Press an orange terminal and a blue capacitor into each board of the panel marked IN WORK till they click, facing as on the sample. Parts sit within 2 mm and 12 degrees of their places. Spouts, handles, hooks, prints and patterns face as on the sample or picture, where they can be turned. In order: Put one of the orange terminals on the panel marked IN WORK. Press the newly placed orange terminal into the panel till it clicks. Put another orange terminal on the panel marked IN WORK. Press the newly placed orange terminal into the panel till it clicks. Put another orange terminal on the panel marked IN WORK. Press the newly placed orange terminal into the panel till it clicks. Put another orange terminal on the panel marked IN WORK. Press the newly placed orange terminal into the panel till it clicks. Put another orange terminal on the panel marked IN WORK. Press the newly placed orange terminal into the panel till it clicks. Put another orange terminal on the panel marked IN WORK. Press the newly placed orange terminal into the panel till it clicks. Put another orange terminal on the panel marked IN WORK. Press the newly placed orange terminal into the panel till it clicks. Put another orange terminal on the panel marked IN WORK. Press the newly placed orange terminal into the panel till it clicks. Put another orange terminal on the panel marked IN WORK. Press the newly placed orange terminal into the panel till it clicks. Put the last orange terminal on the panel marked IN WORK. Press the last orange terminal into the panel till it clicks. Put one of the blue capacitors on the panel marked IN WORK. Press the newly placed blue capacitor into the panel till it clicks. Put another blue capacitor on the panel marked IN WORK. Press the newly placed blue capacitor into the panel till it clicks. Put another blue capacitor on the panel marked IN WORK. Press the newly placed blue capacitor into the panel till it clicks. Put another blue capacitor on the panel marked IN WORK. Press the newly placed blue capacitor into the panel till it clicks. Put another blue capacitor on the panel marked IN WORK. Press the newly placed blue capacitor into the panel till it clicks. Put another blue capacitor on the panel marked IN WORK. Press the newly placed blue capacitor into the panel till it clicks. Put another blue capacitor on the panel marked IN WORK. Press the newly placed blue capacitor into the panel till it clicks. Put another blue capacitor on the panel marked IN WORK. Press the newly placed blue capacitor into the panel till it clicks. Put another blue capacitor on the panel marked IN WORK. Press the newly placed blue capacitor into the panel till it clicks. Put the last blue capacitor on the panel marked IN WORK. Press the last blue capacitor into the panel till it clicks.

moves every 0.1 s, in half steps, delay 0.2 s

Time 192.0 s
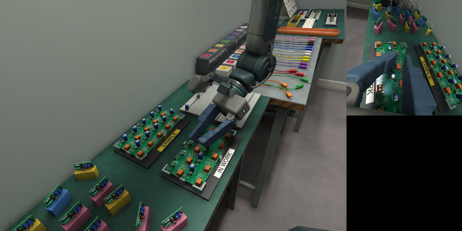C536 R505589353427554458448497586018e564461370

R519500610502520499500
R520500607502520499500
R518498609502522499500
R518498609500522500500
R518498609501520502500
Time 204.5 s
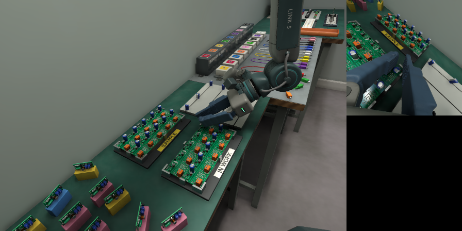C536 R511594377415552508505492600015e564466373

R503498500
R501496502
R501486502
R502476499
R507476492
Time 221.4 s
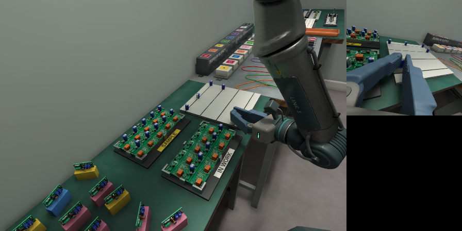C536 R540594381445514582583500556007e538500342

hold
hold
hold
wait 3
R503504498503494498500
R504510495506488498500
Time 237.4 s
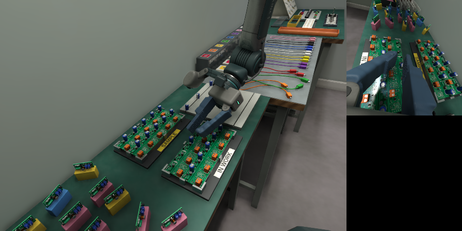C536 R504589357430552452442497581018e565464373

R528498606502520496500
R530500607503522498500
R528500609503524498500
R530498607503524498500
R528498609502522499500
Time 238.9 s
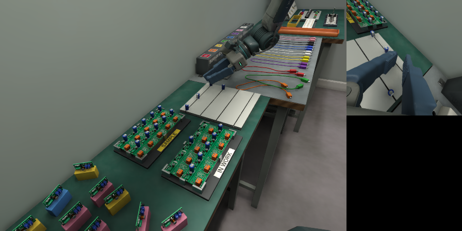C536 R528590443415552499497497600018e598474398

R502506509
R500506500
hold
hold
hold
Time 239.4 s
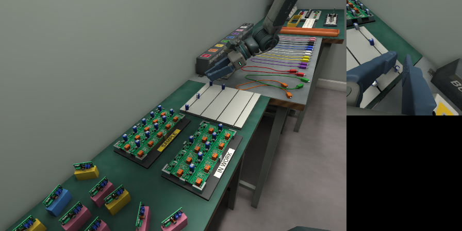C536 R529593447414552502500497600018e600478399

hold
hold
R499496496
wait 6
R499510496500498500500
R498522494500496500500
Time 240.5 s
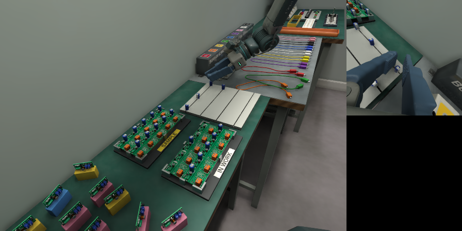C536 R529592447414552502501496600018e600478399

R498524491
R500514490
hold
R501500494
R500498497
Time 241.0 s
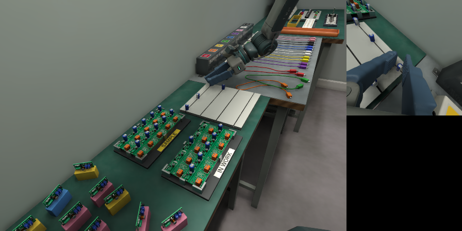C536 R528597446414552501499497600018e599482400

R500498497500500500482
hold
hold
hold
hold
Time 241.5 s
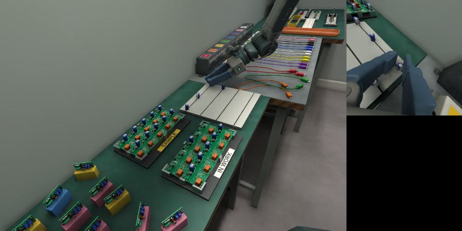C536 R528597446414552501499497600011e599482400

hold
R500488497
R500472497
R500458493
R497454485
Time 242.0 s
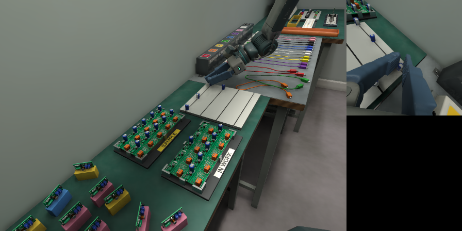C536 R528595446414552501499497600011e599480399

R491460464
R486470433
R481482407
R478490392500500500500
R476496386
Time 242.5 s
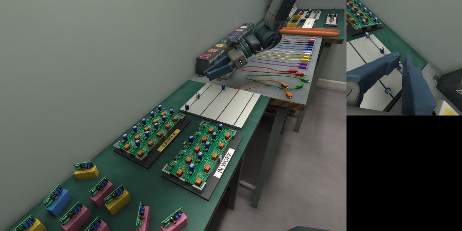C536 R525587433414552502499496600011e595468395

R474498385498500501500
R474498385498500501500
R476496386
R476496386500500500500
R476496386
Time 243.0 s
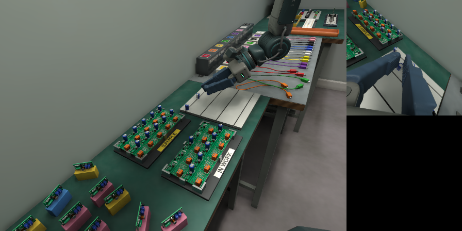C536 R518587402414552503501496600011e583461386

R476500391498502501500
R478506399
R483514420
R490518450
R497516475
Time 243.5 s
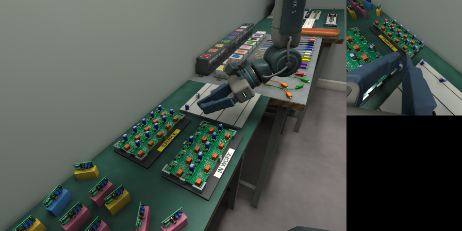C536 R512588379414552504503496600011e568461375

R500512493
R502508499
hold
hold
hold
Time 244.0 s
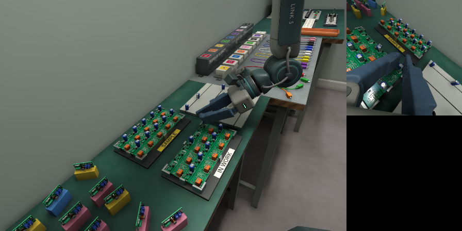C536 R511592376414551504502497600011e566464374

hold
hold
hold
R503498500
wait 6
R501498502502504499500
R502500506503508500500
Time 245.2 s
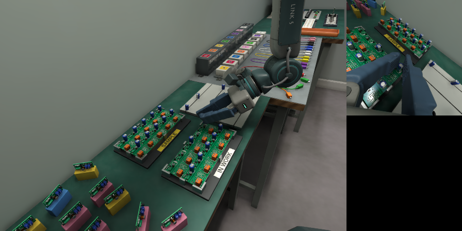C536 R512592376414551504502497600011e566464374

R501506504
R500510500
R502510499
R502510499
R502506499
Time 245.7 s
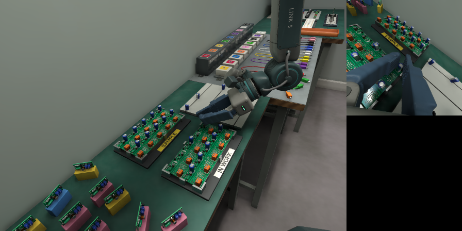C536 R512594377414551507506496600011e565467374

hold
hold
R502498499
R502494499
R502492499502502499500
R503494498
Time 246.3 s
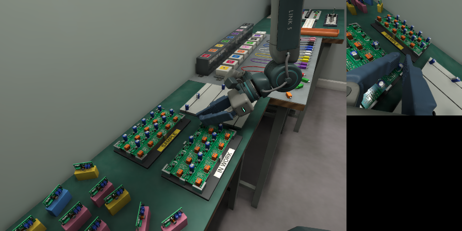C536 R512594377414551507506496600011e565467374

R502502496501502502500
R502508499
hold
R502500499
hold
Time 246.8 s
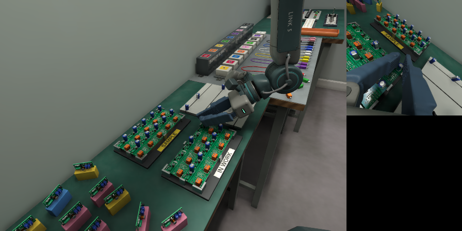C536 R512595377414551509507495600011e564468374

hold
R502500499502500499510
R502500499502500499504
hold
hold
hold
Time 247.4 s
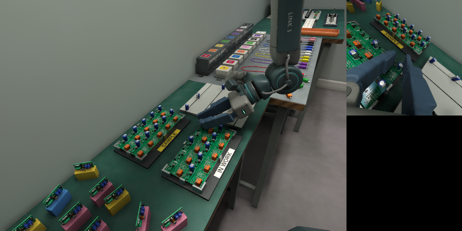C536 R512595377415551509507494600019e564468374

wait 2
R501496502
R501488502
R500476500
R504472495
R507478490
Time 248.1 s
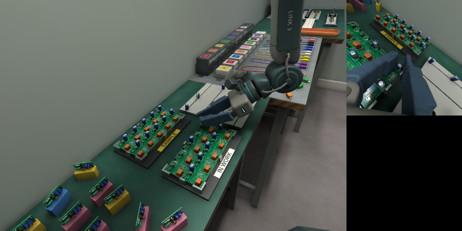C536 R512593378415551509507494600015e564466373

R512486486
R514494485
R512504486
R507514492
R500520497
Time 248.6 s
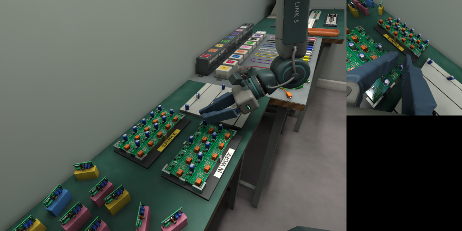C536 R514591374415551509507494600015e565464373

R499526498499500498500
R497530500
R499530498
R502522499
R503508498
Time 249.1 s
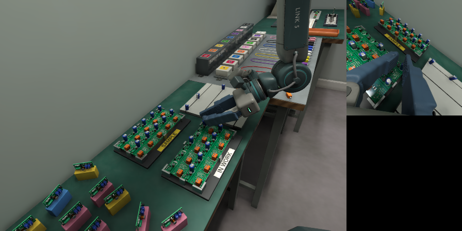C536 R514592374413549509507494600015e564466374

R503502498
R502502499
hold
hold
R502496499
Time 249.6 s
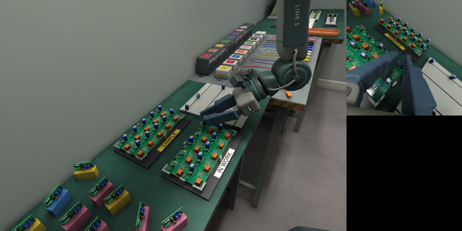C536 R514592375414551509507495600015e565465373

R502492499
hold
hold
R500506497
R500516497
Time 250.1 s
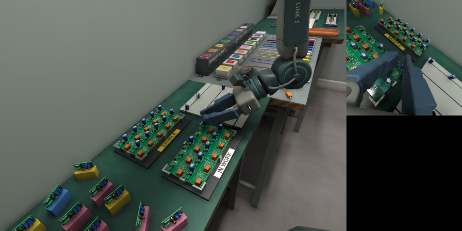C536 R514591375415552509507495600015e565463373

R499524498
R499532498
R499534498
R500532500
R499516498
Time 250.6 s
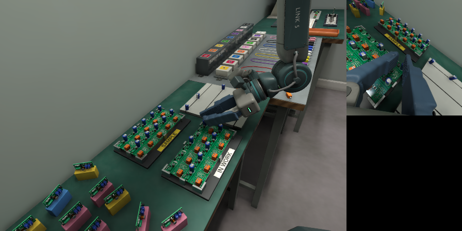C536 R514592374413549509507494600015e564467374

R500502500
R502500499
hold
R502500499
hold
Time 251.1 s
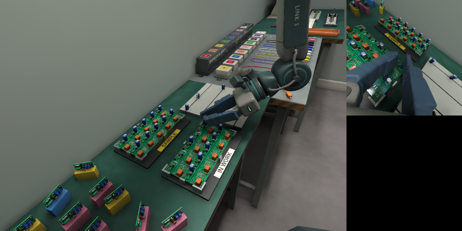C536 R514592374415551509507495600015e565465373

R502498499
R502488499
R503480500500500500503
R505482506
R509494516
R516498543500498500500
R528496569500496500500
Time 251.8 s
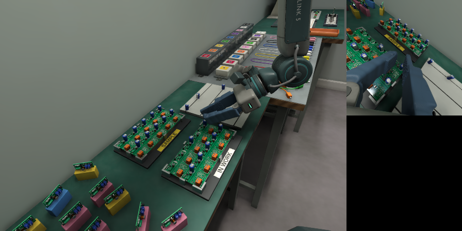C536 R515589376415551509507495600018e566462374

R535494588500494500500
R539498596500494500500
R540498597500494500500
R540498597500494500500
R540498597500494500500
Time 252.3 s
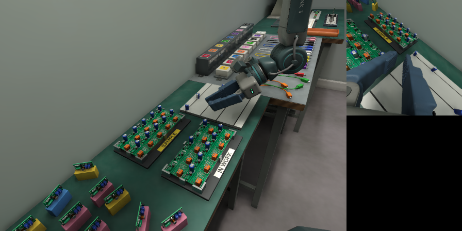C536 R524589398414551504502495600018e584462387

R537500597499496498500
R537498597499496498500
R537498594500496500500
R537502590500496500500
R531506579502496499500
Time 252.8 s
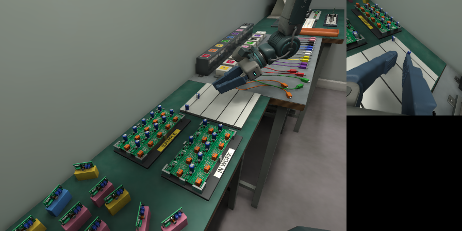C536 R533589421414552499497497600018e600466396

R520508555
R510510527
R503508508
R500506500500500500500
hold
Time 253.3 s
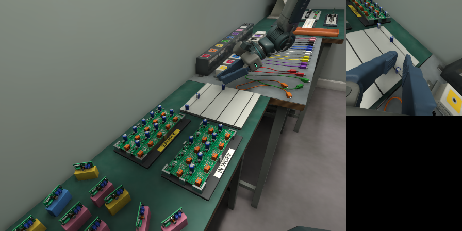C536 R540592436415552496494497600018e605472400

hold
hold
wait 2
R499498496
hold
R499496496
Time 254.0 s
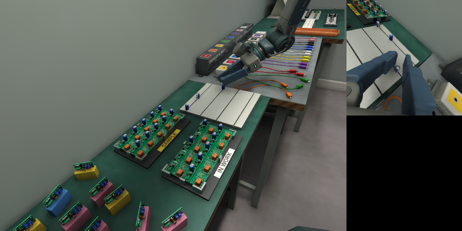C536 R540593436415552496494497600018e605473400

hold
hold
R500498497
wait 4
R501510494501492502500
R500524493501484502500
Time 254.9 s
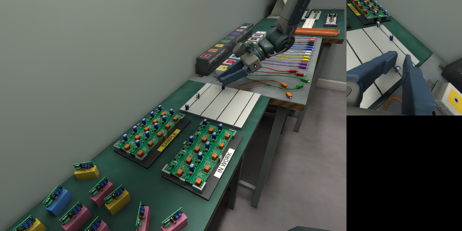C536 R539593436415552496494497600018e605473400

R500524493500488500500
R500512493
R501502492
hold
hold
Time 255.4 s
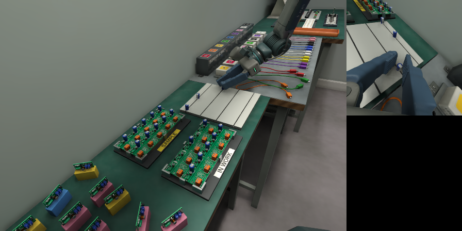C536 R539597435415552490486497599018e605479401

R499498498500500500482
hold
hold
hold
hold
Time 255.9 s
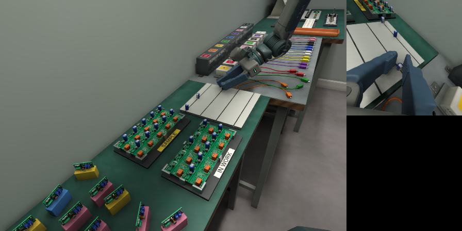C536 R539597435415552490486497599011e605479401

hold
R500494497
R500480497
R500466497
R498456491
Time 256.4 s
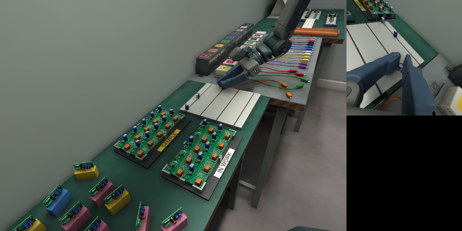C536 R539596435415551490486497599010e605478401

R493454480
R480464455
R467476432500500500500
R461488414500502500500
R458494406500502500500
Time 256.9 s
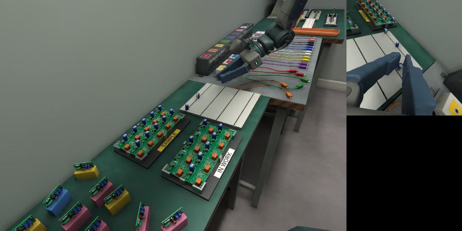C536 R534587425415552491487496599010e602467397

R456496403498502501500
R456496403498502501500
R456496403500502500500
R456498403500502500500
R456498403
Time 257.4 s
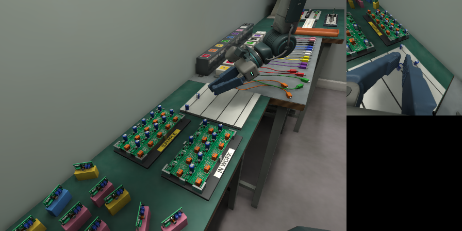C536 R523587403415552493490496599010e588461389

R457498405498502501500
R455496406
R455498406500502500500
R459504411500502500500
R466510421
